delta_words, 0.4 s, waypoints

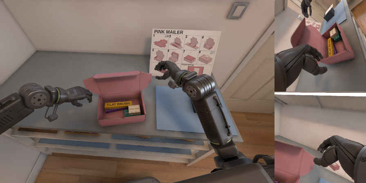R 91 381 421, -57 72 39, -1 -48 88, 26, tips 13 21 104, 17 58 105, 4 59 105, -11 60 102, -23 62 92. L -241 481 330, 0 97 24, -84 13 -52, 28, tips 13 -19 105, 18 -59 105, 4 -59 105, -11 -60 102, -23 -62 92. Base. Head -11 50. Camera 622, 0 77 64, 100 0 0

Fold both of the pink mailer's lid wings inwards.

R right 7 away 14 tipnear 9 ccw 1 tipleft 6 open 2t500498500i500501500m500499500r500500500l500500500 L left 35 up 31 away 14 tipnear 12 ccw 22 tipright 13 close 1t500501500i500500500m500500501r500500500l499501500 B500500500
